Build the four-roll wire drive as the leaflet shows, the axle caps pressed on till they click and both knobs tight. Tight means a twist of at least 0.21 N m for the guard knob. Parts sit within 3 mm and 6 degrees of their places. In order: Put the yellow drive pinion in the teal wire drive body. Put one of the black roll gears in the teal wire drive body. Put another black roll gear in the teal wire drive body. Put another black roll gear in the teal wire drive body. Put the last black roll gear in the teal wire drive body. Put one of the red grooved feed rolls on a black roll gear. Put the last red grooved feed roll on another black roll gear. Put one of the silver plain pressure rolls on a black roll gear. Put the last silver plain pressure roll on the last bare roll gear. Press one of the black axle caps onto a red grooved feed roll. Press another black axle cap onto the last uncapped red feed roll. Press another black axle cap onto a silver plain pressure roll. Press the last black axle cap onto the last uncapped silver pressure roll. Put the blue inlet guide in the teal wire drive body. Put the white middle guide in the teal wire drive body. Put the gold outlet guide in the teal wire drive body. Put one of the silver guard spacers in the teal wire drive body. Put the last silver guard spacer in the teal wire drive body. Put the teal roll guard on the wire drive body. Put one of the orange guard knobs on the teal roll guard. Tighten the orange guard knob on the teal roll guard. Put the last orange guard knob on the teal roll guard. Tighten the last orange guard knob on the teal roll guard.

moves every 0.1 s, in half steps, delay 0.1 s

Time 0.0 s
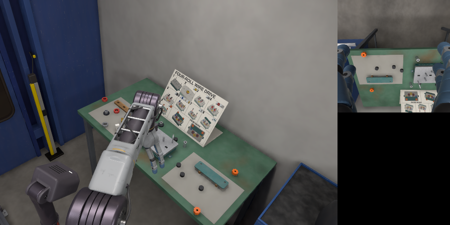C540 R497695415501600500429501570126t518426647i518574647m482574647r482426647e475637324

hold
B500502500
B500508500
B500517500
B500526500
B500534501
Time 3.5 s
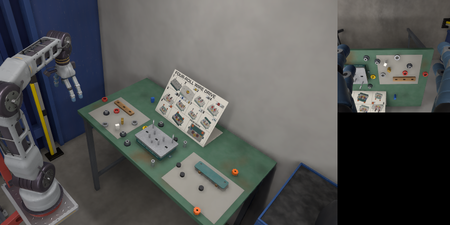C540 R401695508501600500428501569126t518426647i518574647m482574647r482426647e381637417

E440499
E412499
E402499
E414499
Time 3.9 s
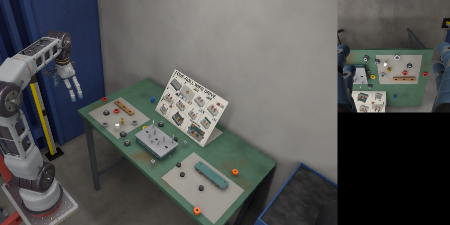C540 R401695508501600500428501569126t518426647i518574647m482574647r482426647e381637417

E444499
hold
hold
hold
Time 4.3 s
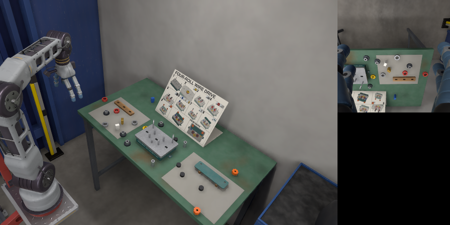C540 R401695508501600500428501569126t518426647i518574647m482574647r482426647e381637417

hold
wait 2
R514510507500496500500t500502500i500498500m500498500r500502500
R531520515500494500500t500505500i500495500m500495500r500505500
R550538523500488500500t500509500i500492500m500492500r500508500
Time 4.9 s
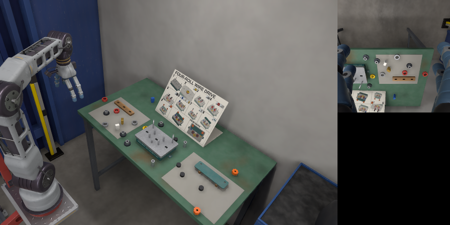C540 R402696509501600500427501568126t518427647i518572647m482572647r482428647e381637417

R559550527500484500500t500510500i500490500m500490500r500510500
R567562532500482500500t500510500i500489500m500489500r500511500
R571564534501480498500t500507500i500489500m500489500r500511500
R572564533501476498500t500506500i500489500m500489500r500511500
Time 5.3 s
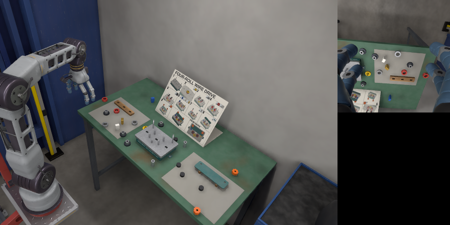C540 R415707515500600500420500559105t518440647i518560647m482560647r482440647e383637425

R572564533501474498500t500505500i500489500m500489500r500511500
R572564533501474498500t500506500i500489500m500489500r500511500
R572564533501474498500t500507500i500489500m500489500r500511500
R572562533500474500500t500508500i500489500m500489500r500511500
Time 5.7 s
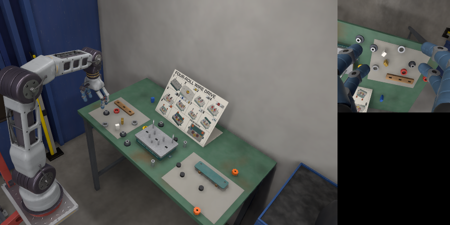C540 R430720522500600500410500544085t518447647i518547647m482547647r482453647e389639437

R571564534500472500500t500508500i500489500m500489500r500511500
R571564534501472498500t500509500i500488500m500488500r500512500
R571564534501472498500t500509500i500488500m500488500r500512500
R570564532501470498500t500509500i500488500m500488500r500512500
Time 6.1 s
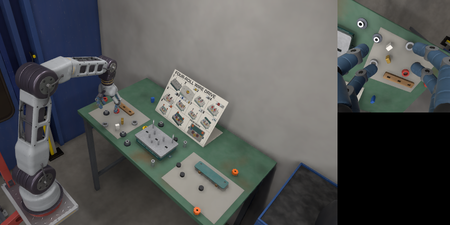C540 R445734528500600500403500525061t518457647i518534647m482534647r482466647e398642450

R572564533501470498500t500509500i500494500m500494500r500506500
R572564533501472498500t500510500i500495500m500495500r500505500
R571564534501474498500t500511500
R569564533501474498500t500502499i500497499m500497499r500503499
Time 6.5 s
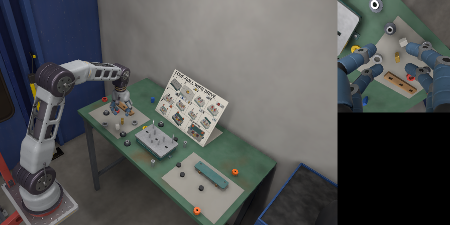C540 R460747535500600500400500504041t518469647i518525647m482525647r482475647e408649462

R571564534501474498500t500505499i500491498m500491498r500509498
R572564533500474500500t500502500i500499500m500499500r500501500
R572564533502476501500t500502500i500498500m500498500r500502500
R571564534503478499500t500508498i500492497m500492497r500508497
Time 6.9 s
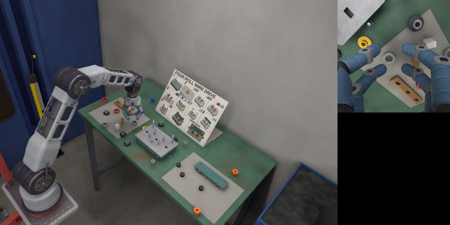C540 R474760542500600499401499485031t518474647i518520646m482520646r482480646e420658473

R569562533501480498500t500502500i500503500m500503500r500497500
R558556528501484498500i500504501m500504501r500496501
R548548522501488498500t500498501
R533534515501492498500
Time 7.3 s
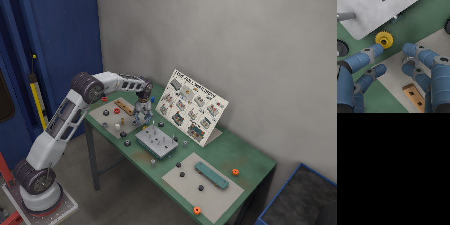C540 R488772548499600500404499472029t518477646i518522646m482522646r482478646e431670482

R521524509
R509510504
hold
hold
